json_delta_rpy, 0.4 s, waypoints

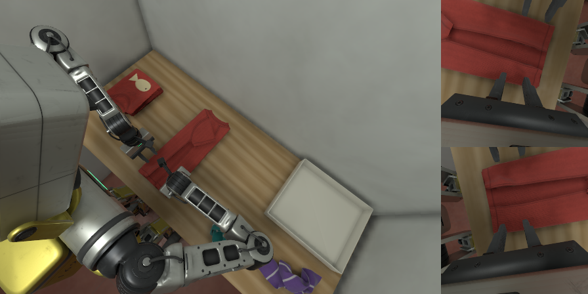R 239 -62 846, 0 33 -94, 100 3 1, 35. L 253 79 849, 1 -34 -94, -100 0 0, 35. Base. Camera 210 -258 1653, 31 17 -94, 64 -77 8

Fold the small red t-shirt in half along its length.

{"right": {"position": {"x": -4.6, "y": 0.4, "z": -13.4}, "rotation": {"roll": 0.6, "pitch": 0.9, "yaw": -1.7}}, "left": {"position": {"x": -22.2, "y": -4.9, "z": -15.1}}}
